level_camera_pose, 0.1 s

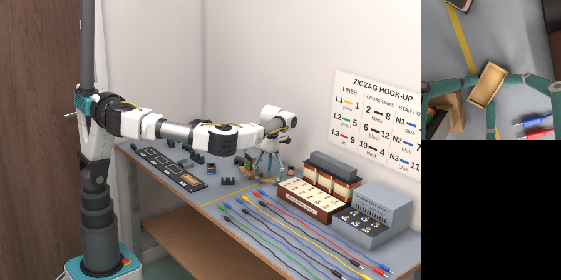R 243 1023 1827, 0 100 1, -18 1 -98, 46, tips 0 -28 200, 25 15 200, -26 15 200. Base. Camera 1837, 0 42 91, 100 0 0
R561756707500600501482501402046t500500500i500500500m500500500 B500500500

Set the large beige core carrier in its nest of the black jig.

R561750707500600501488501401031t500506499i498496499m501497499
